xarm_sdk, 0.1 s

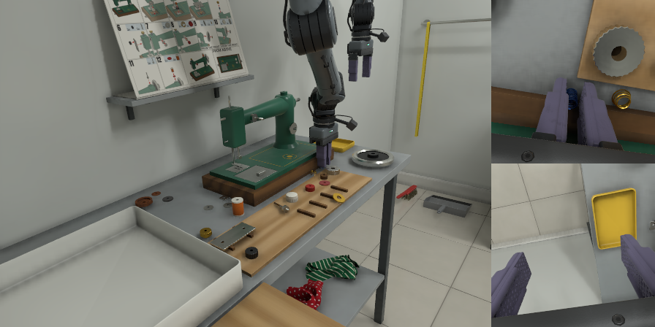R 159 -365 255, 0 0 -100, 0 100 0, 94. L 124 -64 25, 0 0 -100, -1 100 0, 16. Base. Camera -430 854 449, 66 -66 -36, -73 -68 -7
right.set_servo_cartesian([158.8, -364.8, 254.6, 179.9, -0.1, -179.9])
right.set_gripper_position(850)
left.set_servo_cartesian([123.8, -64.0, 24.7, -179.9, 0.1, -179.5])
left.set_gripper_position(144)
base.move(0.0, 0.0, 0.0)

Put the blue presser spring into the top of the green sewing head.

right.set_servo_cartesian([158.8, -364.7, 254.6, 179.9, -0.1, -179.9])
left.set_servo_cartesian([123.9, -64.1, 24.7, -179.9, 0.1, -179.5])
left.set_gripper_position(131)
base.move(-0.1, 0.1, 0.0)
